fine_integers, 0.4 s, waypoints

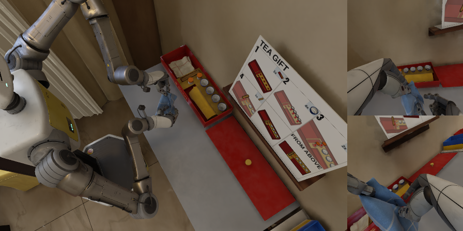R 563 -124 179, 60 59 -53, 65 -75 -11, 13, tips 15 29 134, 16 71 135, 7 47 81, -11 44 71. L 570 -80 277, 12 -32 -94, -94 -34 0, 0, tips 17 -43 135, 18 -56 136, 7 -48 68, -11 -47 60. Base. Camera 405 -563 1169, 14 37 -92, 87 -48 -6
56319,-12361,17940,-23049,-7823,-12061,1343,1512,2949,13388,1617,7135,13512,679,4688,8054,-1068,4366,7123,56974,-8000,27749,23908,-16685,4142,0,1713,-4264,13528,1838,-5631,13589,710,-4840,6774,-1097,-4696,6006,0,0,0

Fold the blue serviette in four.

56403,-12277,17805,-23039,-7831,-12060,1339,1540,2928,13392,1583,7179,13515,671,4680,8055,-1067,4367,7132,56944,-8008,27740,23909,-16682,4139,0,2014,-6674,12536,2171,-3452,12607,710,-4819,6845,-1096,-4704,6009,-1,-3,3
